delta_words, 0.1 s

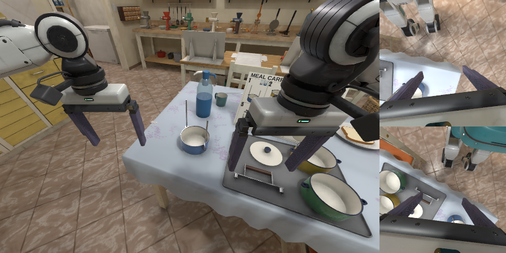R 168 280 179, 0 100 0, -100 0 0, 128. L -207 299 271, 0 100 0, -100 0 0, 128. Base. Head 0 42. Camera 1306, 0 67 74, 100 0 0

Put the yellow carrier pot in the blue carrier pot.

R near 1 tipaway 0 L near 1 B534502550
